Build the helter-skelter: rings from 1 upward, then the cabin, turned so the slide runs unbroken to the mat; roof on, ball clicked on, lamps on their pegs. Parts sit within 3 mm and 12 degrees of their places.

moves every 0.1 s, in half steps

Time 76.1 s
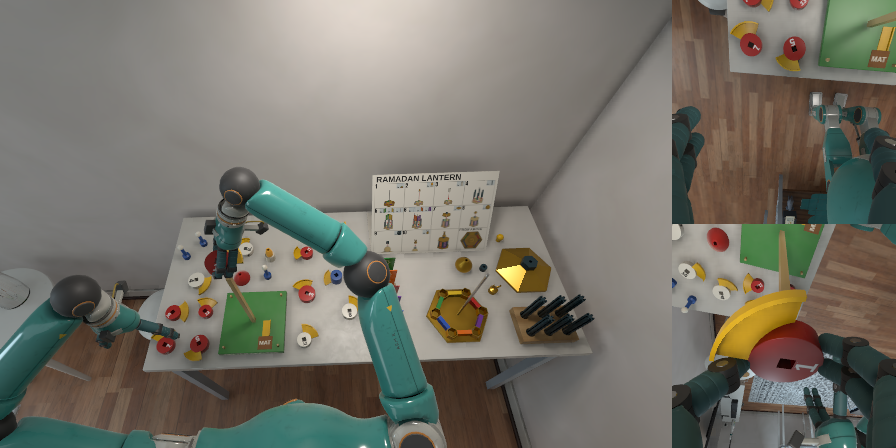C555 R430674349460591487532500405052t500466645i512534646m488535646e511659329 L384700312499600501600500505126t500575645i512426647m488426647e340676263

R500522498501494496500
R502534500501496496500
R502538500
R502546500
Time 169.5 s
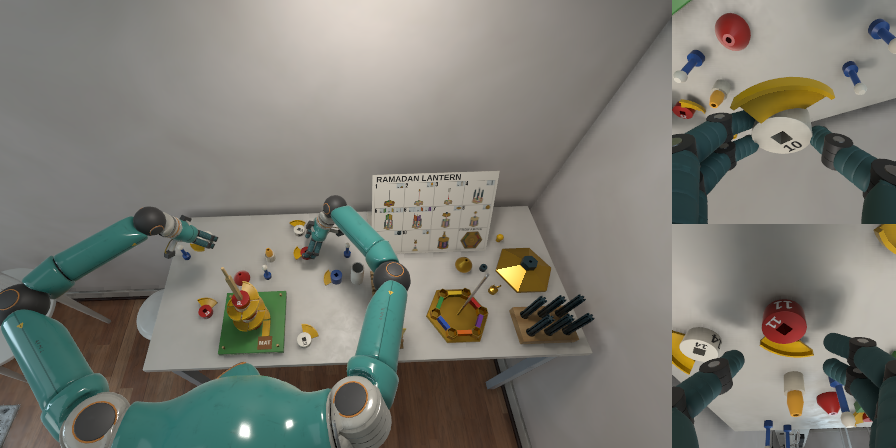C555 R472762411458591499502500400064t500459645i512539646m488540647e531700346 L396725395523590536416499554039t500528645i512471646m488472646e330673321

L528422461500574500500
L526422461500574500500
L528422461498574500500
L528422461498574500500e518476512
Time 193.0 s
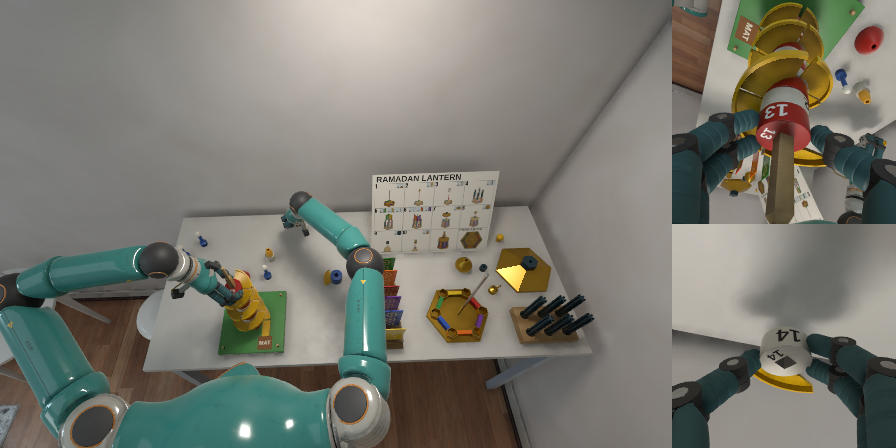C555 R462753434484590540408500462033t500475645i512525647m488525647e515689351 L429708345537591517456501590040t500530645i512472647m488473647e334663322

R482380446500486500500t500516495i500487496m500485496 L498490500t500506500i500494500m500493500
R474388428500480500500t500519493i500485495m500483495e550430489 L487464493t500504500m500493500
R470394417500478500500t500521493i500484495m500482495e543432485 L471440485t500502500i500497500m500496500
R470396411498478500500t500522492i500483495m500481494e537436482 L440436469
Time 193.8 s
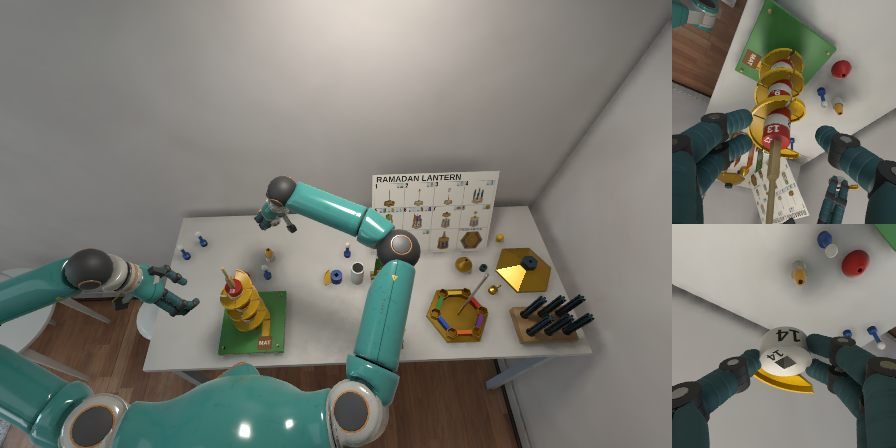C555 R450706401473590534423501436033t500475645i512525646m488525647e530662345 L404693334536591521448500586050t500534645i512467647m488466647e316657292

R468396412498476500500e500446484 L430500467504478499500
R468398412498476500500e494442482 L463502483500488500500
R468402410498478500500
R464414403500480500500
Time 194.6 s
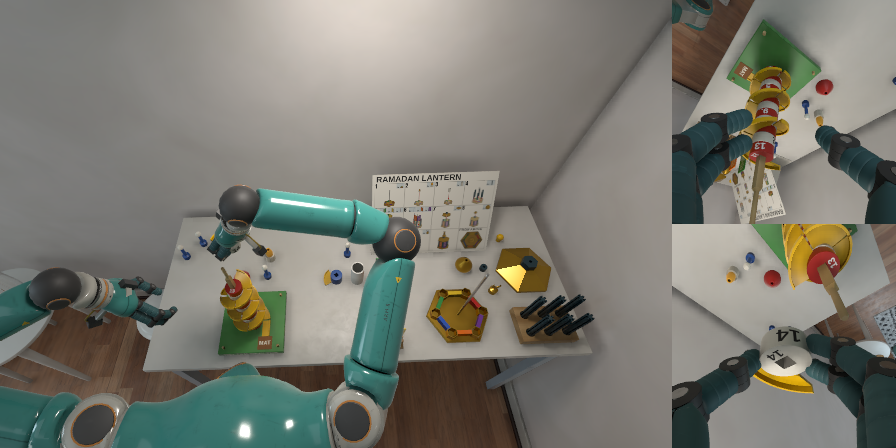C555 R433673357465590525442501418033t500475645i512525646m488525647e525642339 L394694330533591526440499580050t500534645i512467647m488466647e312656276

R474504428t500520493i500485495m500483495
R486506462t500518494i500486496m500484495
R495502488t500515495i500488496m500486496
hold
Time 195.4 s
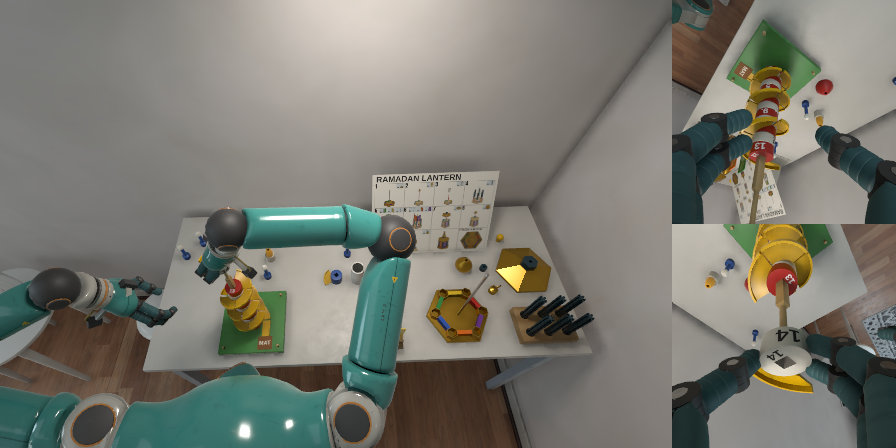C555 R430675347464591522446499416033t500474645i512525646m488525647e523641339 L394694330533591526440499580050t500534645i512467647m488466647e312656276

R500532500
R500542500
R500546500
R500550500
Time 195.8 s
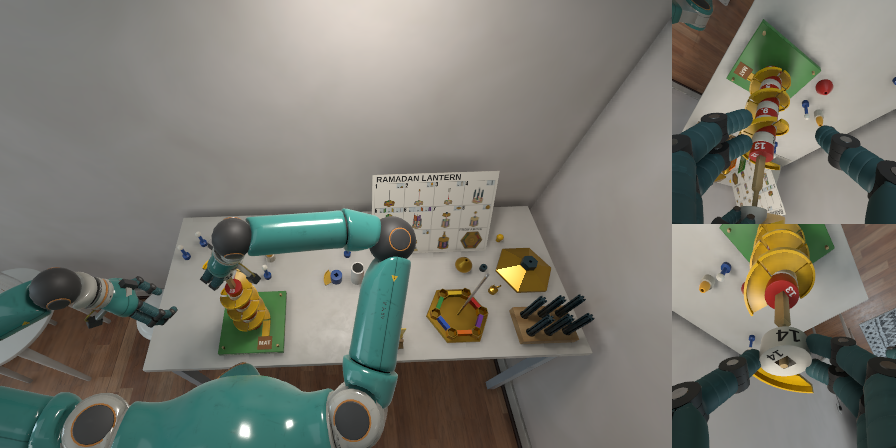C555 R430684347464591522447499415033t500474645i512525646m488525647e524645341 L394694330533591526440499580050t500534645i512467647m488466647e312656276

R500550500e504518507
R500548500e502514507
R500546500
R500542500
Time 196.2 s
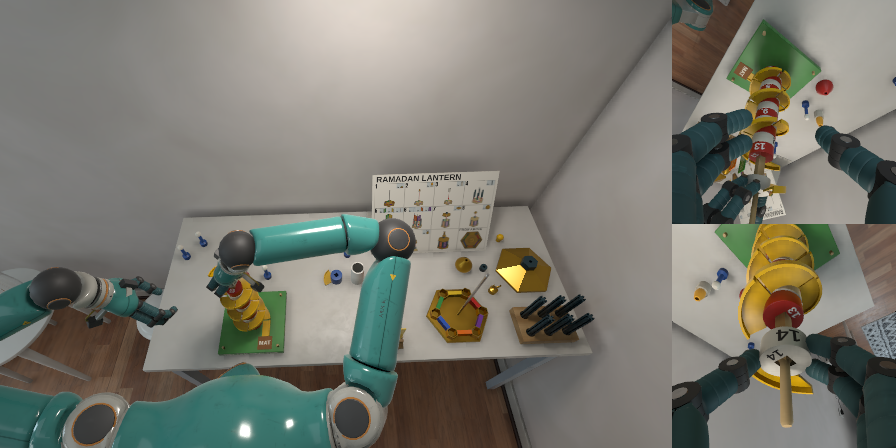C555 R430694347464591522447499415033t500474645i512525646m488525647e524649343 L394694330533591526440499580050t500534645i512467647m488466647e312656276

R500538500t500517495i500487497 L500498500
R500534498t500516495i500488497
R500528498
R500516498
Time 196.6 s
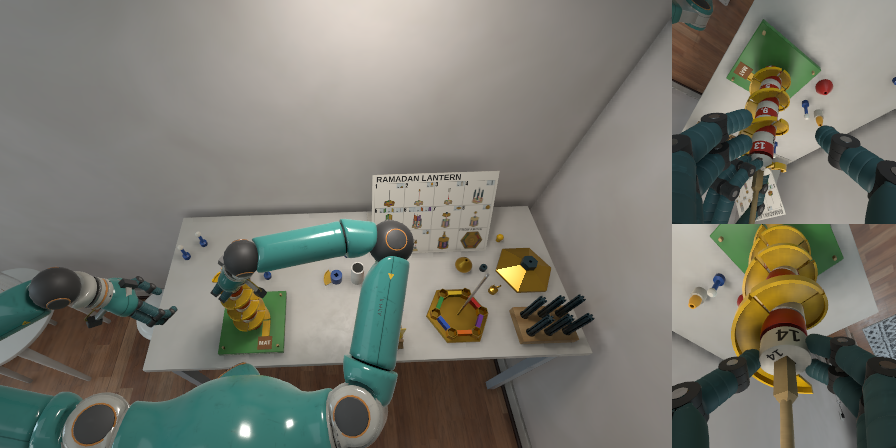C555 R430702347464591522447499415033t500474645i512525646m488525647e525653344 L394693330533591526440499580050t500534645i512467647m488466647e312656276

hold
Rt500517494
Rt500519493i500486495m500484495
Rt500515495i500489497m500487497 L501502504500498500500t500504500i500496500m500496500
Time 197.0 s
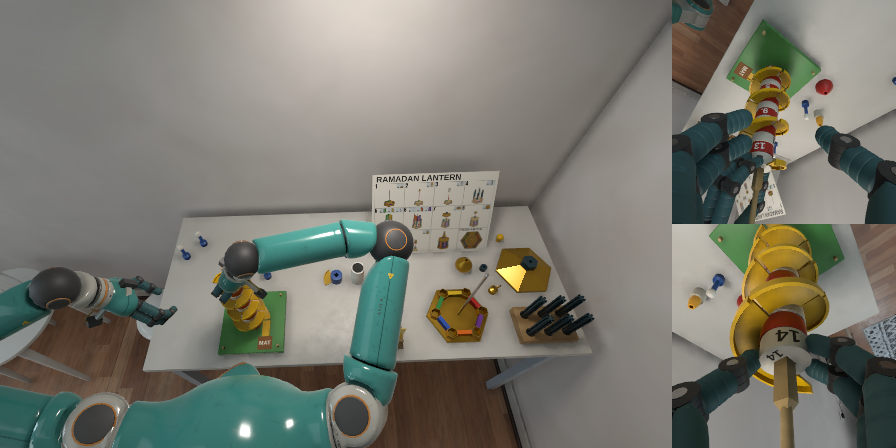C555 R430702347464591522447499415033t500474645i512524646m488525647e525653344 L394693330533591526440499580050t500534645i512467647m488466647e312656276

R500502498t500505499i500496499m500496499 L506514528499496504500t500513500i500487500m500488500
Rt500499500i500501500m500501500 L513528559496492507500t500512500
Rt500498500i500503500m500503500 L520542589492488508500e525516611
Rt500498500i500504500m500504500 L524550606491486510500
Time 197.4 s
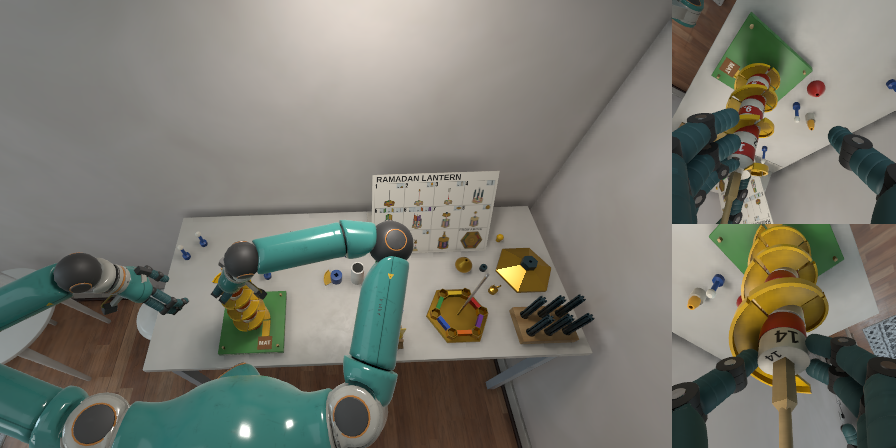C555 R430702347464591522447499415037t500472646i512525646m488526647e524653344 L397699341529593524436500577073t500546645i512456647m488456647e315659291

R500498500t500497500i500505500m500505500 L525556611491484512500
R502492500t500489500i500511501m500511500 L527562609489482512500
R512466495t500491500 L526568605489480512500
R527442484i500507500 L528576599489480512500
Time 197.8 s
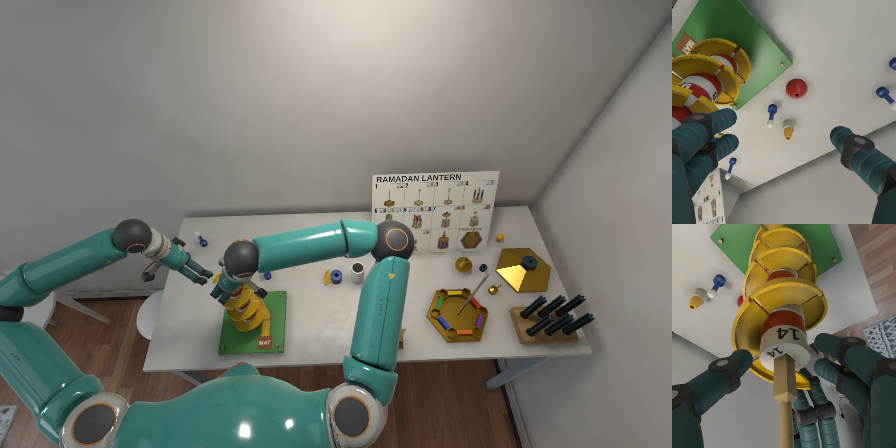C555 R431699346464591522447499415054t500464646i512534647m488534647e525652343 L402712364518596519427500568075t500546645i512454647m488455647e327666316

R555436466 L529588587487480513500
R582450456498504500500 L529598575487478513500
R596494478499520498500e584490456 L529610552485478513500e567544557
R597538509499540498500e577506461 L527620535485478511500
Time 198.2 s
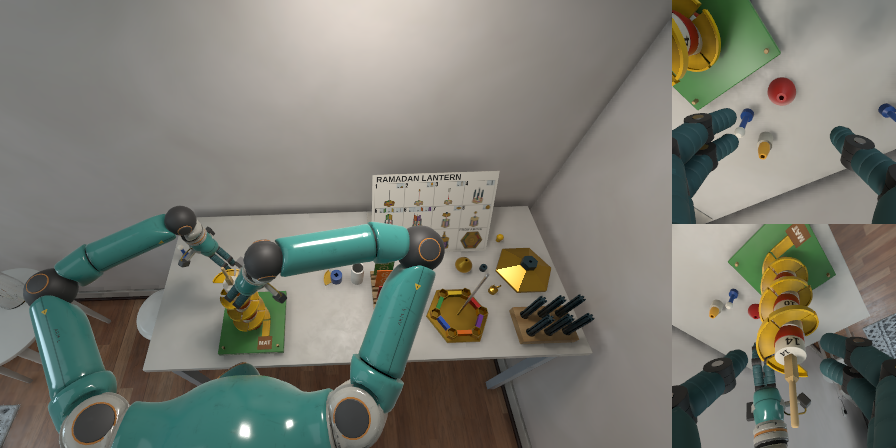C555 R446690340465591524442499419059t500462646i512537647m488537647e540647336 L409733380507599510417500556075t500546645i512454647m488455647e343675332

R583568538497552497500e559522475 L523622526488482507500
R571580556497558497500 L518616521490486506500
R563580564497560497500 L512592517
R563582564497560497500 L507570512500496502500
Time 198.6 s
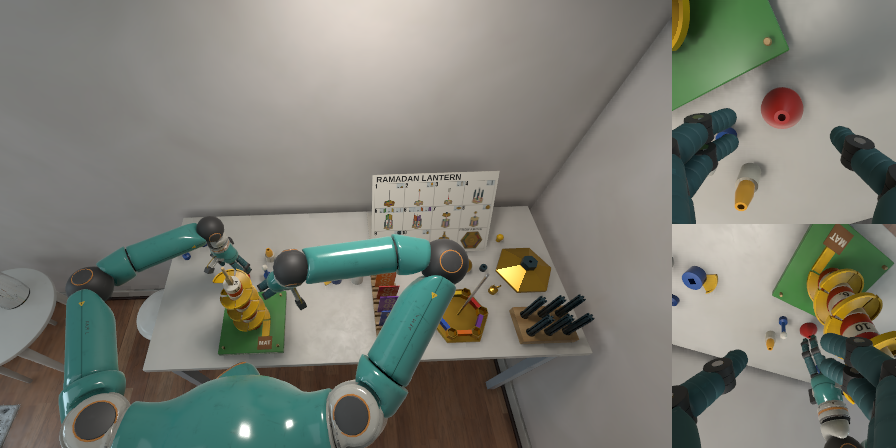C555 R463707351479592533414499449059t500462646i512537647m488537647e550654332 L413757384501600502412500548075t500546645i512454647m488455647e353687338

R565580565499560498500 L503536505
R565582565499560498500
R565582565498560500500 L500500500
R563582564498560500500e504538507
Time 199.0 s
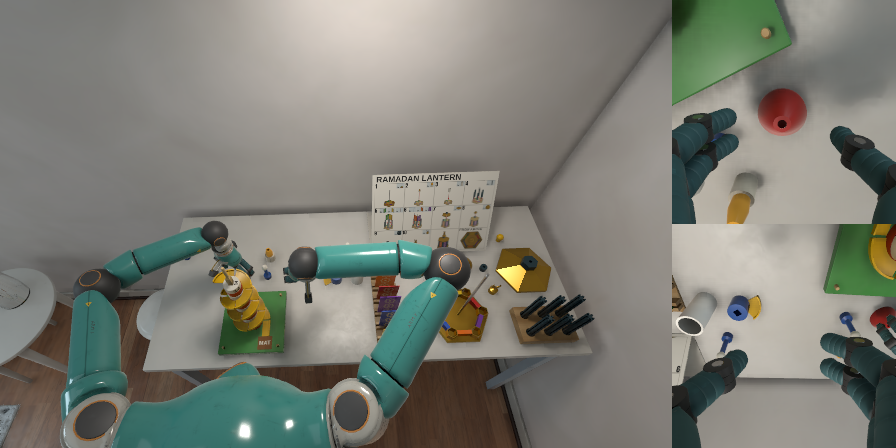C555 R478724365496593537400499492059t500462646i512537647m488538647e553663333 L413762385501600503412500547075t500546645i512454647m488455647e354689338

R563584564498560500500e502536509
R561586564498556500500
R554594558498548500500
R544600549500538500500
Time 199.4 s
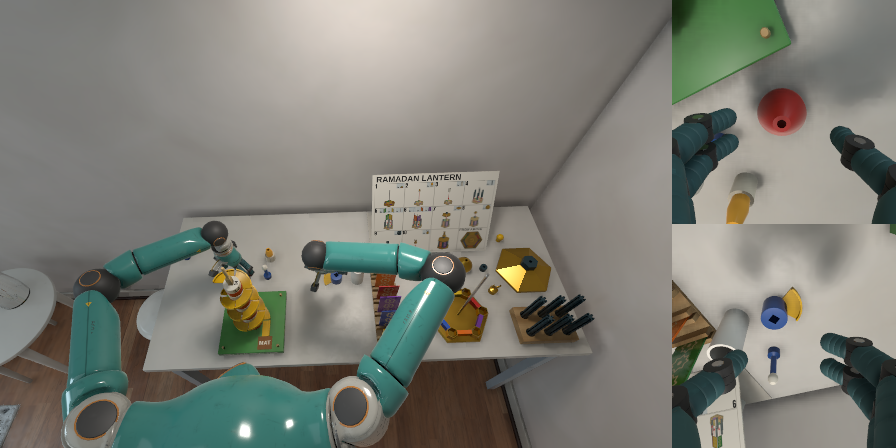C555 R491743378511594533406500533059t500462646i512537647m488537647e554672335 L413761385501600503412500547075t500546645i512454647m488455647e354690338

R527592533500522500500
R514570520500508500500
R504538509
hold
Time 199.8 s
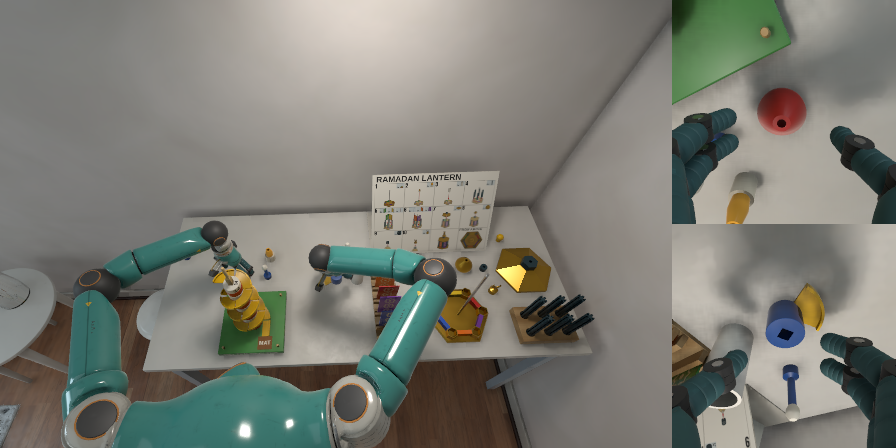C555 R496759383515594531409500543059t500462646i512537647m488537647e552680337 L413762385501600503412500547075t500546645i512454647m488455647e354690338

hold
hold
R501520502t500504500i500496500m500496500
R504542507t500505500i500495500m500495500e493516504
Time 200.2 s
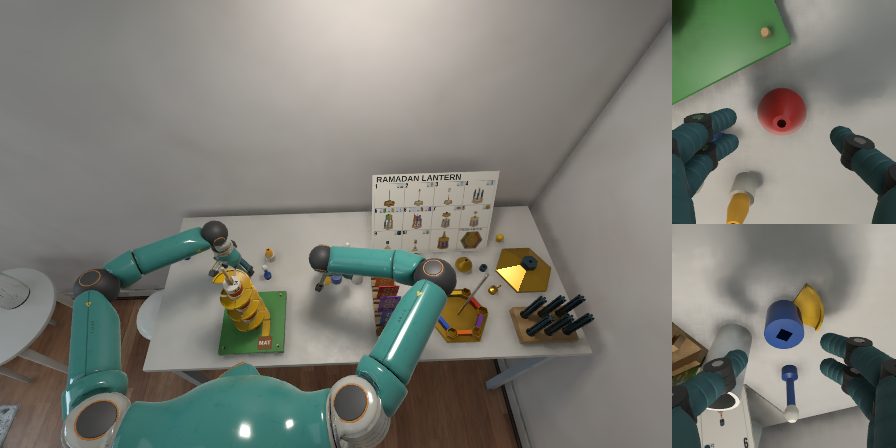C555 R496760383515594532409500542058t500462646i512537647m488537647e552681337 L413761385501600503412500547075t500546645i512454647m488455647e354690338

R502548507t500505500m500495500
R501540504t500505500i500495500m500495500
R502536500t500505500i500495500m500494500
R500526500t500505500i500495500m500494500
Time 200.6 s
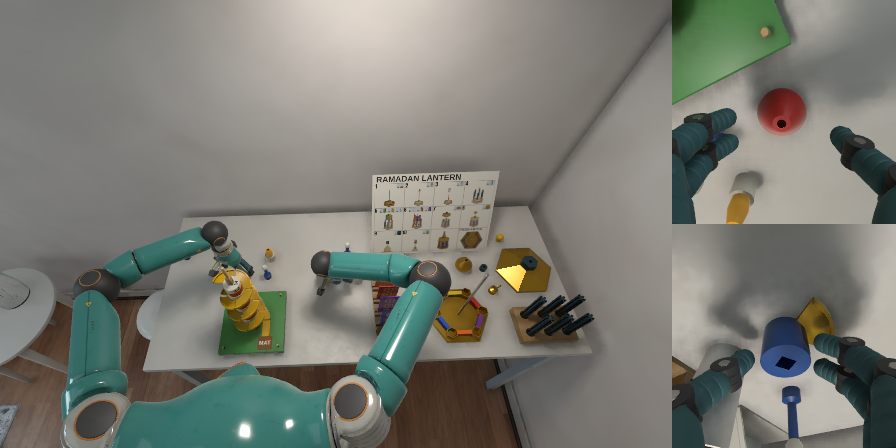C555 R496770384515594532409500542046t500468646i512531647m488531647e551686338 L413762385501600503412500547075t500546645i512454647m488455647e354690338

R500514500t500505500i500495500m500494500
Rt500505500i500495500m500494500
Rt500506500i500495500m500494500
Rt500506500i500495500m500494500
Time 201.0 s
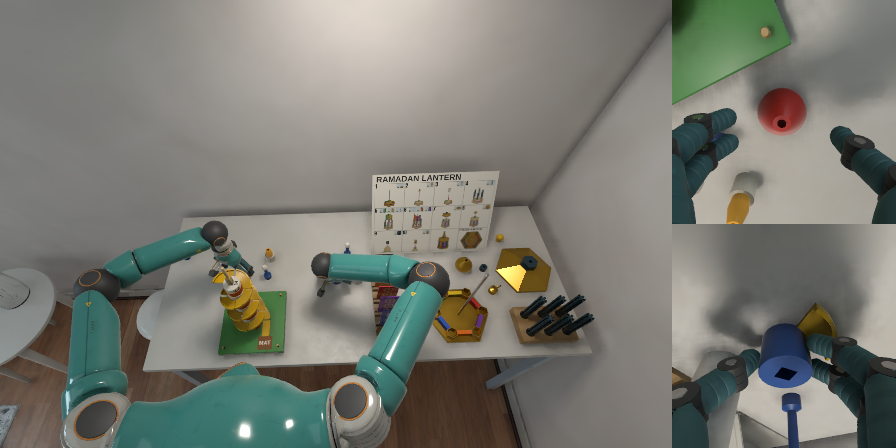C555 R496771384515594532409500542035t500473646i512525647m488525647e550687338 L413762385501600503412500547075t500546645i512454647m488455647e354690338

Rt500501499i500499500m500498499
Rt500509497i500494498m500492497
Rt500517494i500488496m500486495
Rt500523491i500483495m500482494
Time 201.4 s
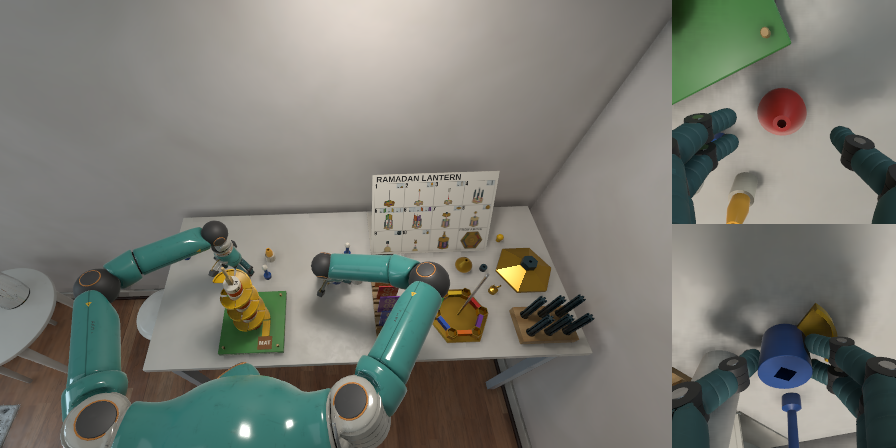C555 R496771384515594532409500542032t500475645i512524646m488524647e550687338 L413762385501600503412500547075t500546645i512454647m488455647e354690338

Ri500484495
Rm500482494
R500494500
R500466500
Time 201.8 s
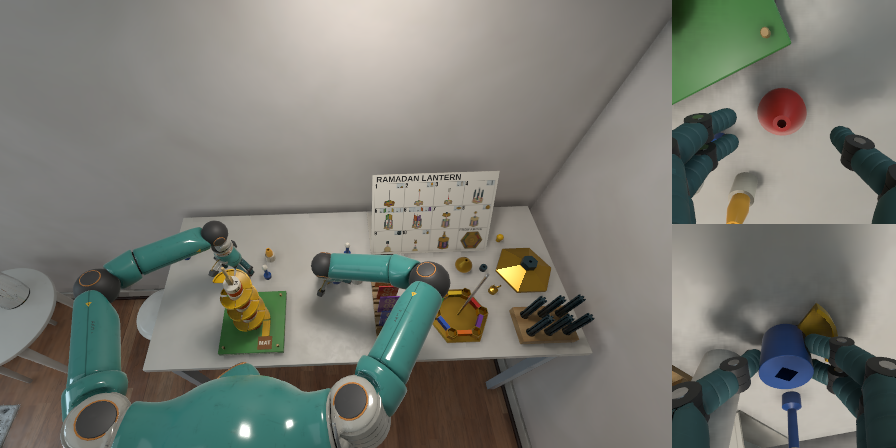C555 R496770384515594532409500542032t500475645i512524646m488524647e550687338 L413762385501600503412500547075t500546645i512454647m488455647e354690338

R500434500
R499406498
R495390497500498500500e509438490
R482382490500488500500e507434489
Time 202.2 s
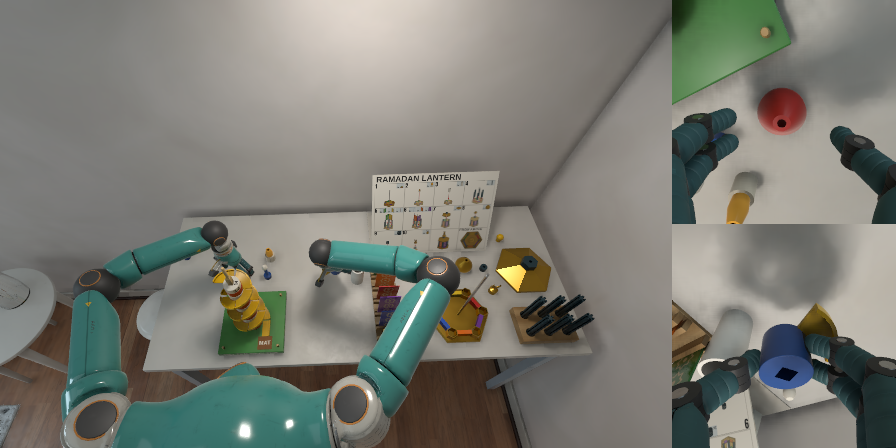C555 R495749384514594532409499541031t500475645i512524646m488524647e553677336 L413761385501600503412500547075t500546645i512454647m488455647e354690338

R468384480500478500500e500438490
R454388470498470500500
R444388468500464500500
R440394465500462500500
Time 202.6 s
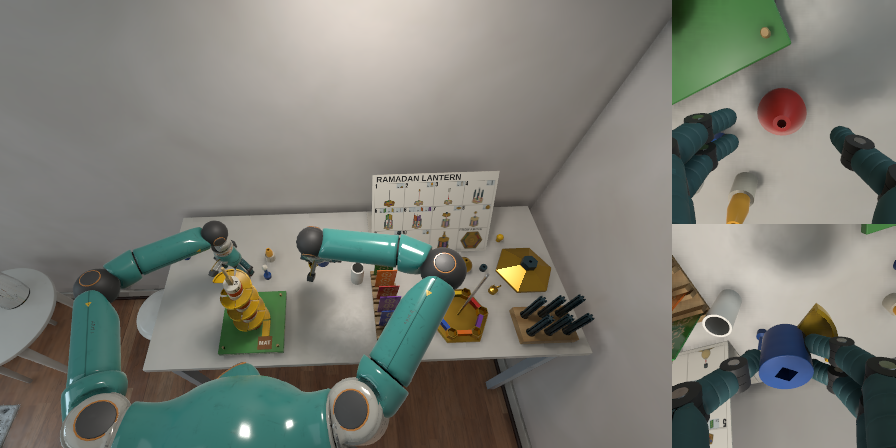C555 R485725378505594535402499518031t500475645i512524646m488524647e552664334 L413762385501600503412500547075t500546645i512454647m488455647e354689338

R438394465500460500500
R438396465498460500500
R438394465499460498500e471448501
R438392465500462500500e467450502
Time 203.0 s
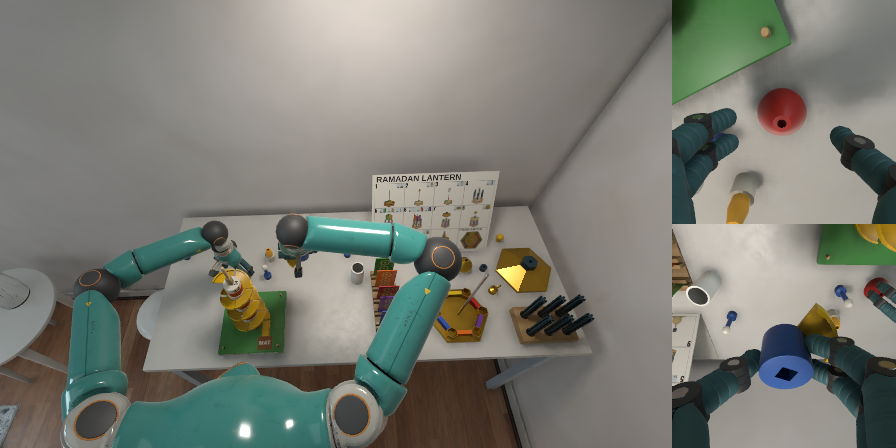C555 R471702370496594535401500488031t500475645i512524646m488524647e547654334 L413762385501600503412500547075t500546645i512454647m488455647e354690338

R438392465500462500500e463452499 Le500498500
R438396465500462500500e459450498
R435402462500462500500e452454501
R422410455500466500500e437458507
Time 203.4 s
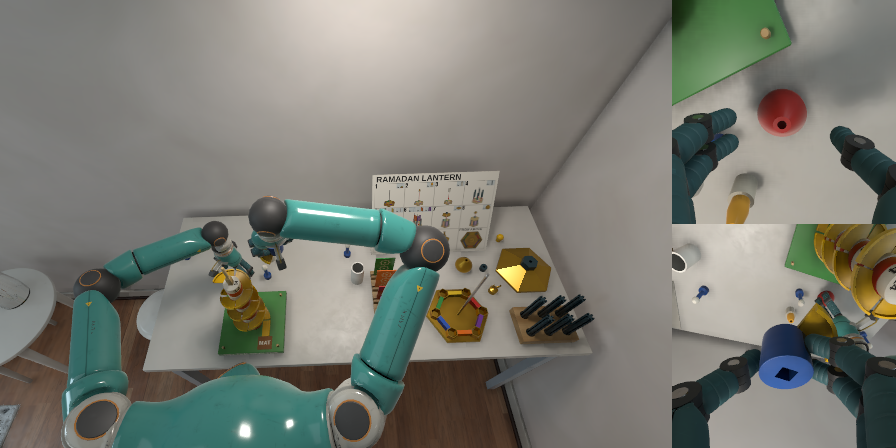C555 R457679362486594532408500461031t500475645i512524646m488524647e538644334 L413762385501600503412500547075t500546645i512454647m488455647e354690338

R409428450500472500500e425462511
R400458445500480500500e415466511
R398478443500486500500e410470507
R415494451e421478504
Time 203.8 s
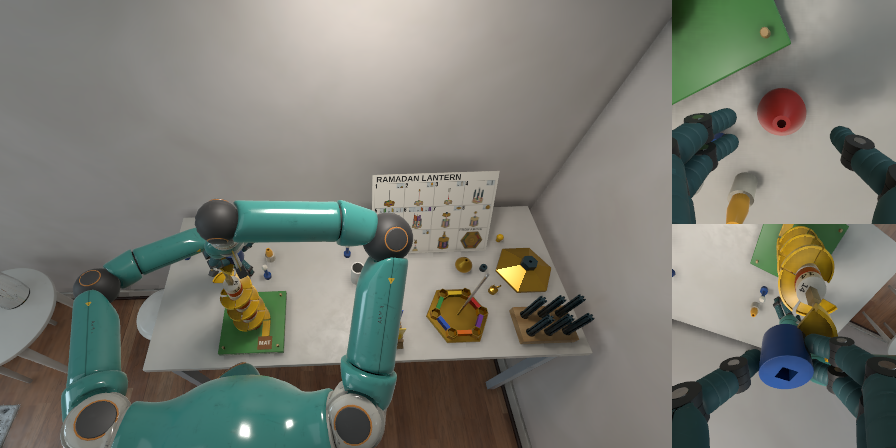C555 R435671350482594530414500448031t500475645i512524646m488524647e520636336 L413762385501600503412500547075t500546645i512454647m488455647e354689338

R438504465e442486501
R469504482
hold
hold
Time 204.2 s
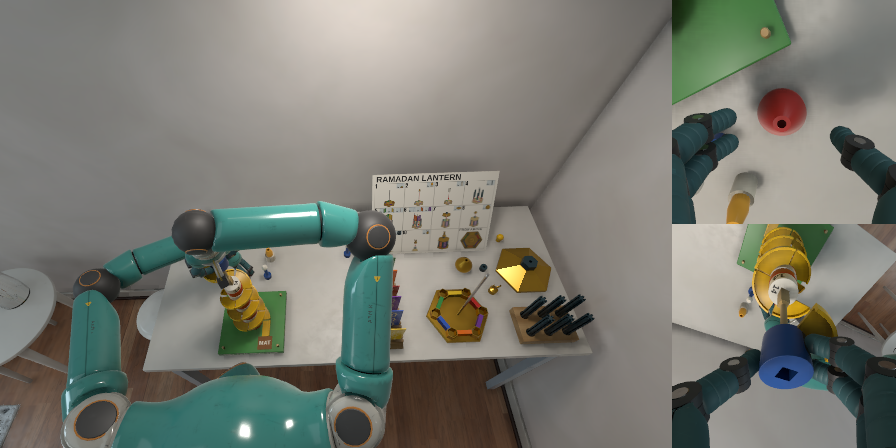C555 R430671347482594530414500448031t500475645i512524646m488524647e512634336 L413762385501600503412500547075t500546645i512454647m488455647e354689338

hold
R500512500496496501500 L503522505t500495500i500504500m500504500
R500526500494494501500 L504544507i500505500m500505500
R502538500 L505552505t500495500
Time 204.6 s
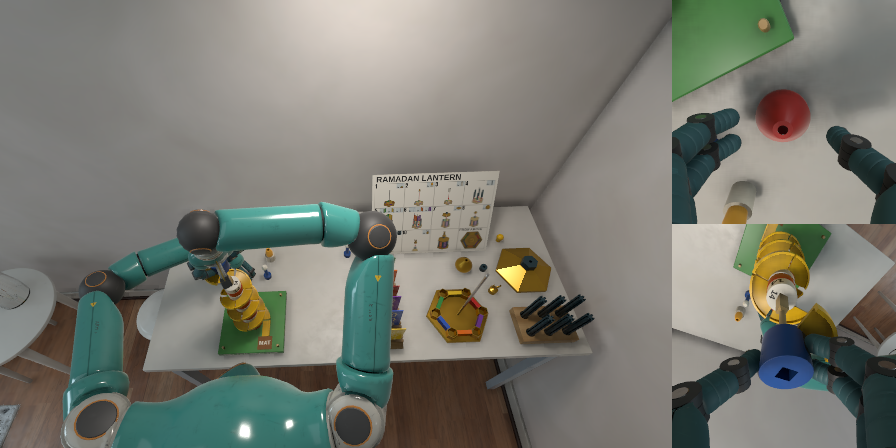C555 R430675347481594527416498446031t500475645i512524646m488524647e513636338 L414768386501600502412500547068t500543645i512458647m488458647e356692338

R502542500 L503542505t500495500i500505500m500505500
R500548500 L502534500t500495500i500505500m500505500
R498554500 L500526500t500495500i500505500m500505500
R500558500 L500514500t500495500i500505500m500505500
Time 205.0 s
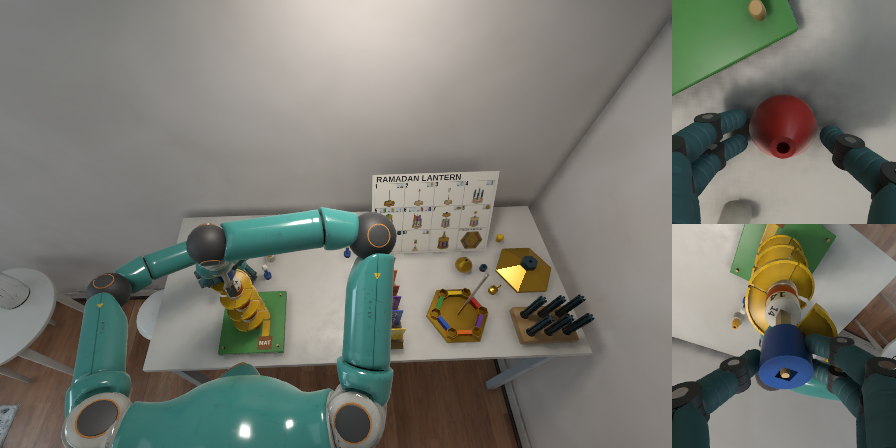C555 R429686347481594527416498446031t500475645i512524646m488524647e514641341 L414774386501600503412500547058t500537645i512463647m488463647e357696339

R500554500 L500506500t500495500i500505500m500505500
R500548500e502514507 Lt500495500i500505500m500505500
R500538498e499512506 Lt500495500i500505500m500505500
R500522498e503510505 Lt500501500i500505500m500505500
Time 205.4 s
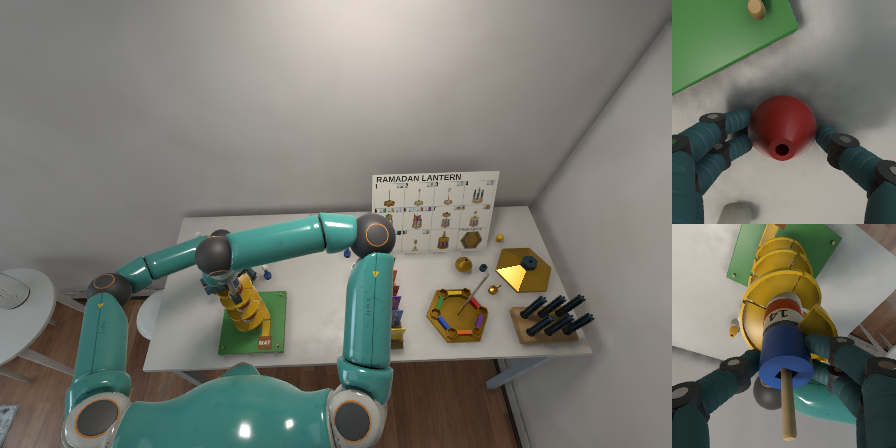C555 R430695347481594527416498446031t500475645i512524646m488524647e514645343 L414774386501600503412500547050t500534646i512466647m488467647e357697339

Lt500496499i500503499m500504499
Lt500486497i500509498m500509498
Lt500477494i500514497m500514496
Lt500476493i500516497m500516496
Lt500477493i500517496m500517496
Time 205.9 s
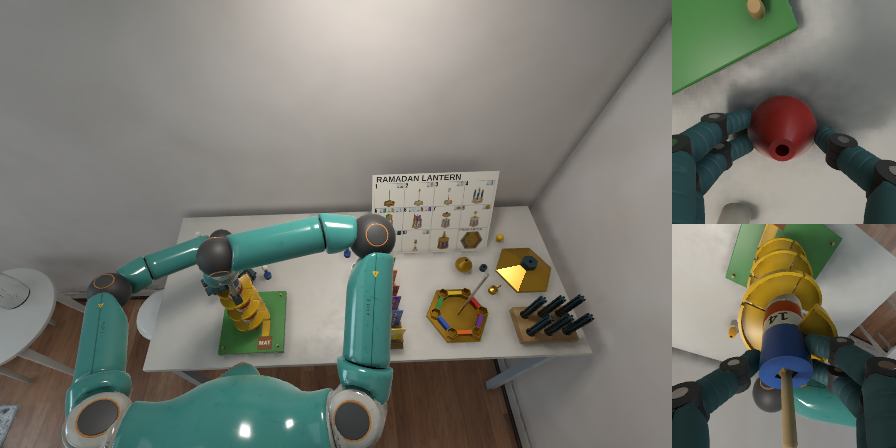C555 R429696347481594527416498446031t500475645i512524646m488524647e514645343 L414774386501600503412500547047t500532645i512467646m488468647e357697339

Rt500516495i500487496m500486496 L500494500
R500500498t500505499i500496499m500495499 L500464500m500518496
Rt500499500i500501500m500501500 L500428500
Rt500498500i500502500m500502500 L499398498500502500500
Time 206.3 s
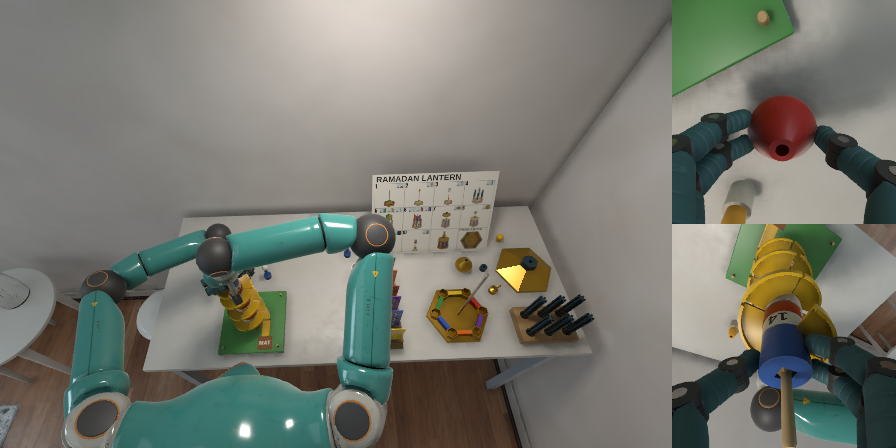C555 R429696347481594527416498446035t500473645i512525646m488525647e514645343 L414764386501600503412500547047t500532645i512467646m488469647e356693339

Rt500497500i500503500m500503500 L498384493
R500498500t500497500i500504500m500504500 L492374484500506500500
R500492498t500494500i500506500m500506500 L485374468500510500500e469428482
R507466487t500496500 L480372456498514500500
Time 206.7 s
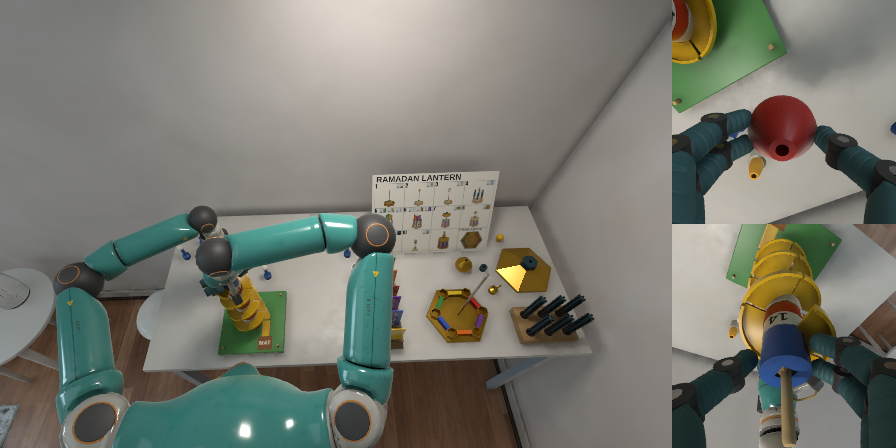C555 R430695346481594527416498446044t500469645i512529646m488530647e514645343 L411737381501600503414499552047t500532645i512467646m488469647e351679337

R519438474m500503500 L477374449498516500500
R547434458500496500500 L476378447498516501500
R578446449502490500500 L474376446498516501500
R612476463503482503500 L476374445498516500500
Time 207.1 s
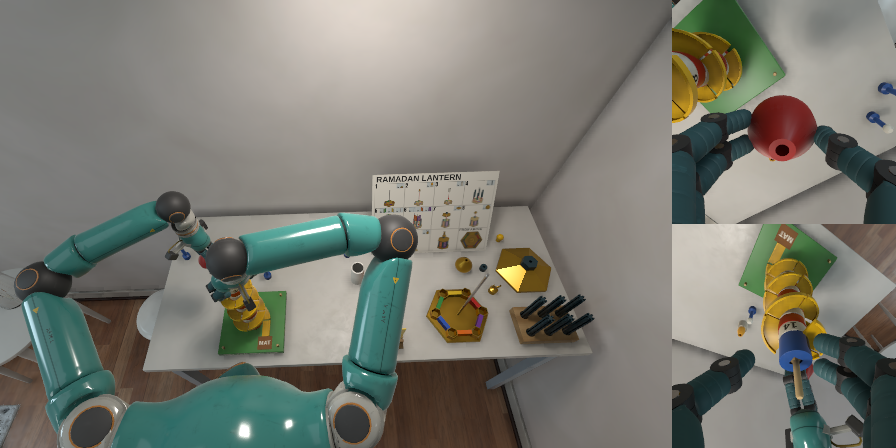C555 R442682337478594527419498442047t500468645i512532646m488532647e523639338 L406711370501600503421499561047t500532645i512467646m488469647e343665330

R633502484505474503500e653534454 L478376445498516500500
R643516497505470503500e669550431 L480376446500516502500e486426464
R644518501505470503500e667556404 L486378445500516502500e497414454
R638516500505470503500 L518390443498516500500e512420468
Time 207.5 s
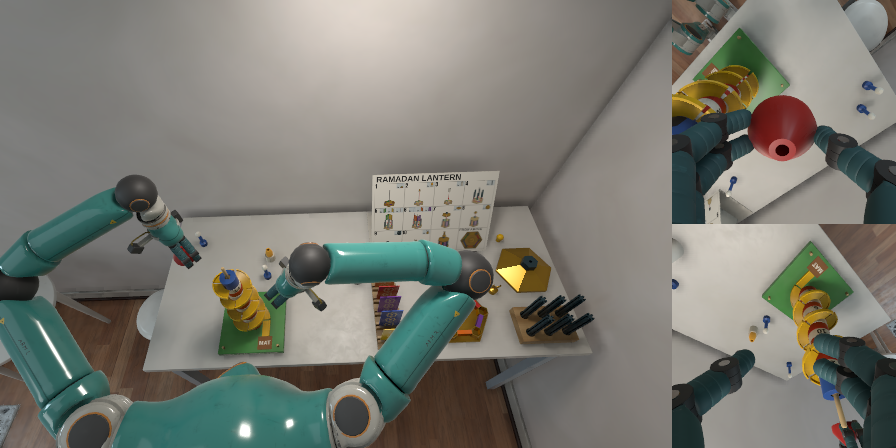C555 R472685336469592526433499426047t500468645i512532646m488532647e558649323 L402684359501600503429498570047t500532645i512467646m488469647e340650322

R630516498506472501500 L555410443498514500500e535426484
R609516499504476501500 L590450451e560442508
R582510501502482500500 L611482465500502500500e576460526
R545504500502490500500 L603502475498502500500e573476530
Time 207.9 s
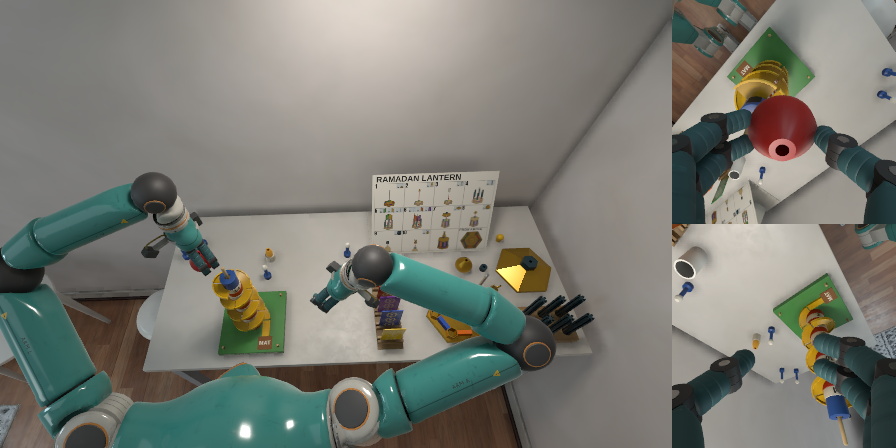C555 R493687336464590524445500416047t500468645i512532646m488532647e578655294 L422675349501600503433498574047t500532645i512467646m488469647e351638322

R516500502 L578506484
L541506491
hold
L500500500
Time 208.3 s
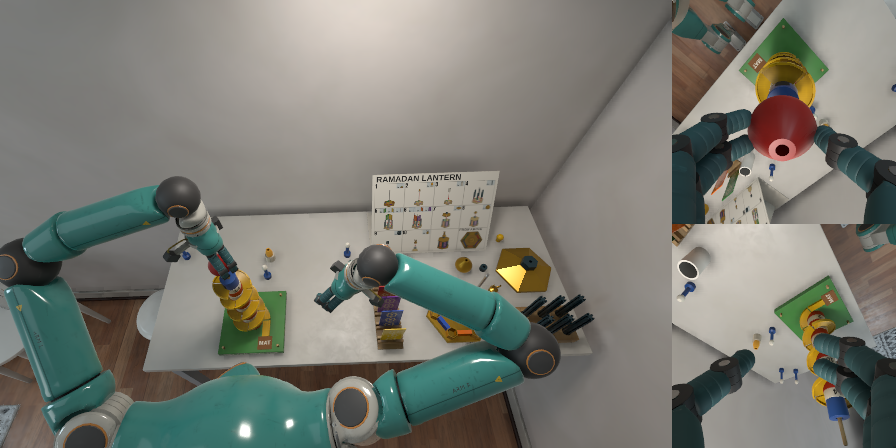C555 R494687336464590524446501416047t500468645i512532646m488532647e579656291 L430676347501600502433499574047t500532645i512467646m488469647e359636325

hold
hold
L500504500
L498508500
L496512499501500502500
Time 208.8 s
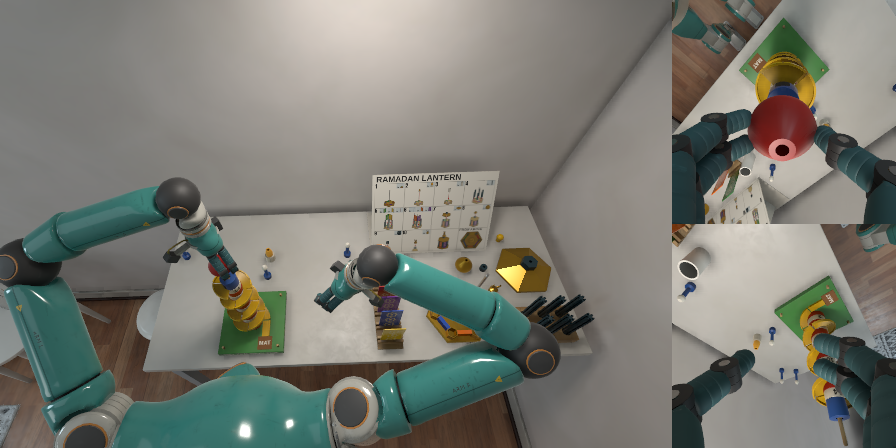C555 R494687336464590524446501416047t500468645i512532646m488532647e579656291 L430677347501600502433499574047t500532645i512467646m488469647e359636325

L496512499
L499512498
L500512500
L500512500
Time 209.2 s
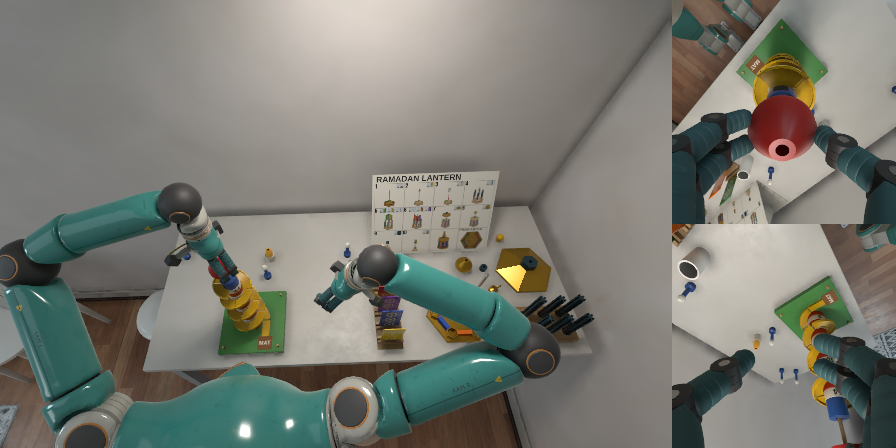C555 R494687336464590524446501416047t500468645i512532646m488532647e579656291 L429680347500600503433498574047t500532645i512467646m488469647e358637326

L500512500
L500510500
L500512500
L500512500
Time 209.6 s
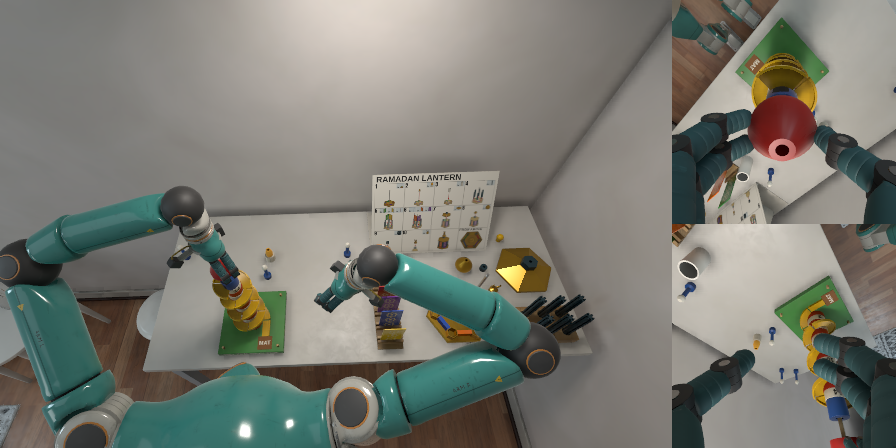C555 R494687336464590524446501416047t500468645i512532646m488532647e579656291 L429682347500600503433498574047t500532645i512467646m488469647e358638326

L500512500
L500512500
L500512500
L500512500
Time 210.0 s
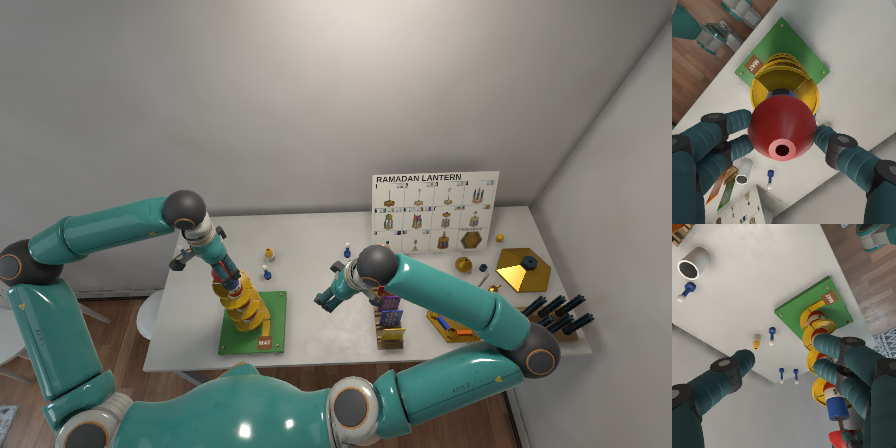C555 R494687336464590524446501416047t500468645i512532646m488532647e579656291 L429685347500600503433498574047t500532645i512467646m488469647e357639327

L498512500
L498510500
L500510500
L500512500
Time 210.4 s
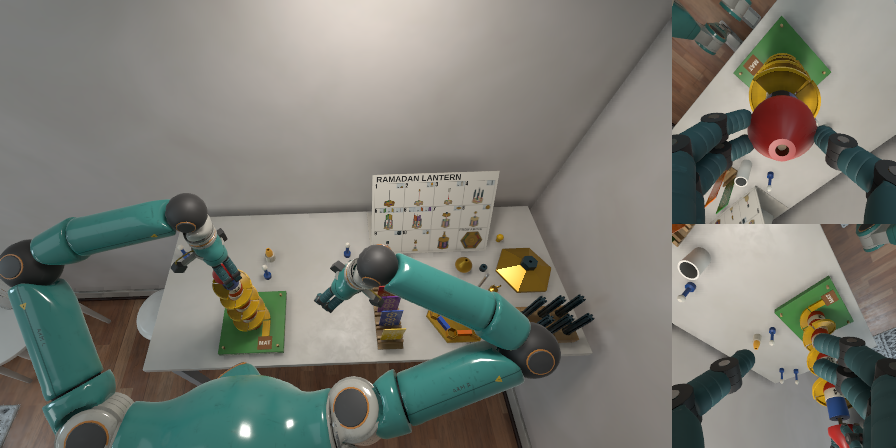C555 R494687336464590524446501416047t500468645i512532646m488532647e579656291 L429687347500600503433498574047t500532645i512467646m488469647e357640327

L500512500
L500512500
L500512500
L500512500
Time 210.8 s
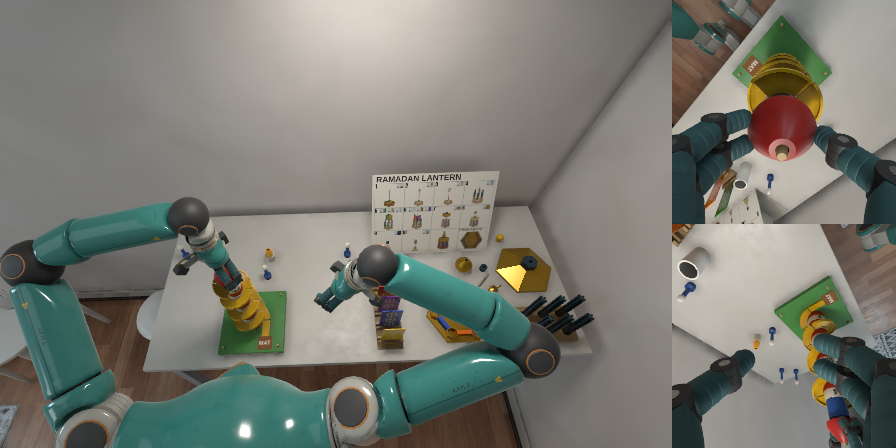C555 R494687336464590524446501416047t500468645i512532646m488532647e579656291 L429690347500600503433498574047t500532645i512467646m488469647e357641328

L500508500
hold
hold
Rt500501500m500499500 L500502500t500484496i500512498m500512497
R503504503i500499500 Lt500495499i500504499m500504499
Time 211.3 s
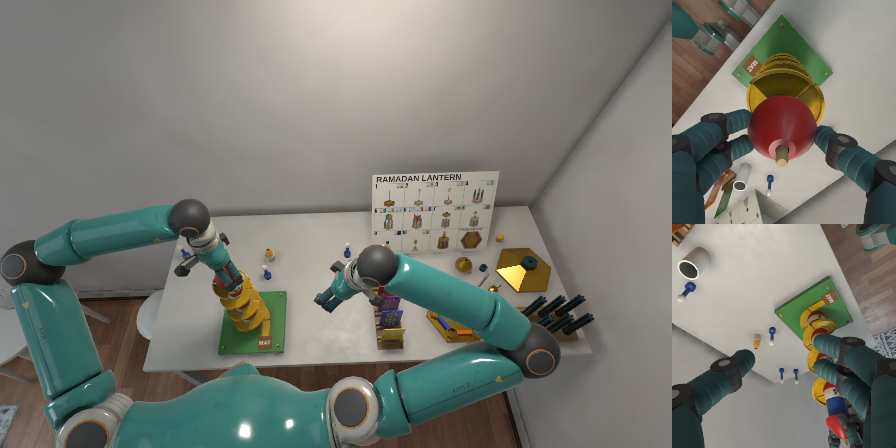C555 R494687336464590524446501416047t500468645i512532646m488532647e579656291 L429691347500600503433498574047t500532645i512467646m488468646e356641328

R523518516499502498500 Lt500501500i500499500m500499500
R544534531495504495500 L500500500t500502500i500498500m500498500
R565548548494506492500 L500498500t500503500i500497500m500497500
R580558560494508490500 L498492500t500504500i500496500m500495500
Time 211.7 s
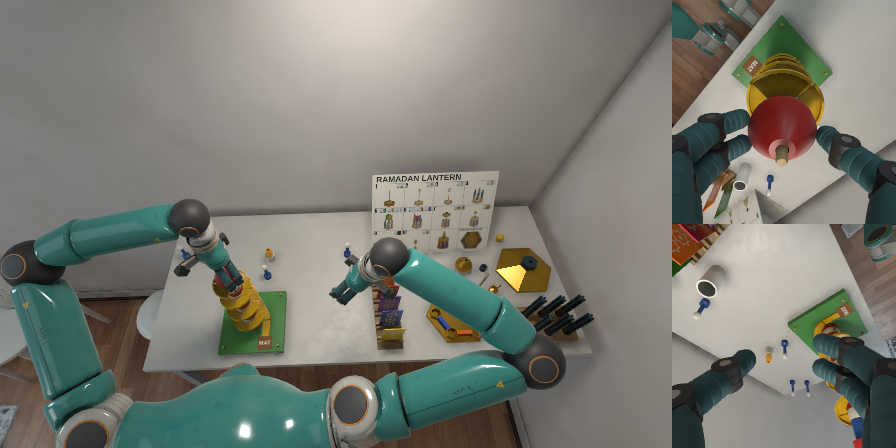C555 R505696344469592522443500418046t500468645i512531646m488531647e580656287 L429691347500600502433498574053t500535645i512464646m488466646e356641328

R586564564495508488500 L493468494t500507500i500493500m500493500
R588566564493508488500 L487442487i500496500
R588566564493508488500 L470422472502500499500m500497500
R586566564493508488500 L446420458503500497500
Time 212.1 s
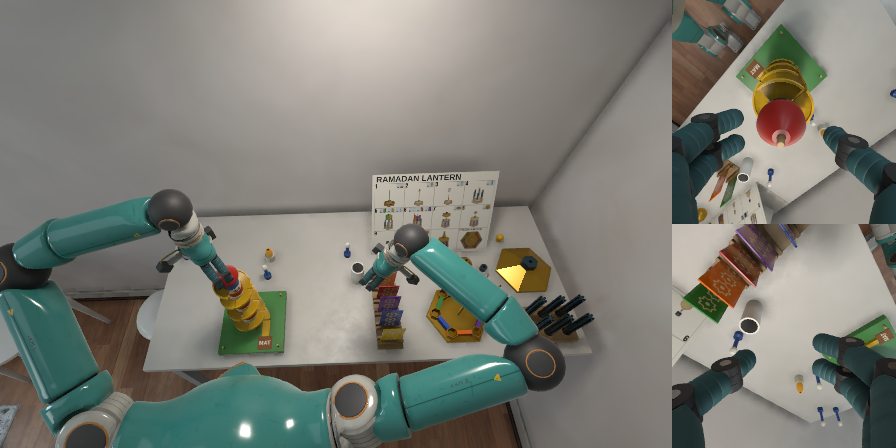C555 R524710357478596517439500421045t500468645i512531646m488531647e581658286 L424677343501600504433498574064t500541645i512460646m488460647e354637324

R584564563495510488500 L417442443506502491500
R586566564494510490500 L393468433511504486500
R586566564492508490500 L382486427514506483500e370530381
R585564566493508488500 L380494426514506483500
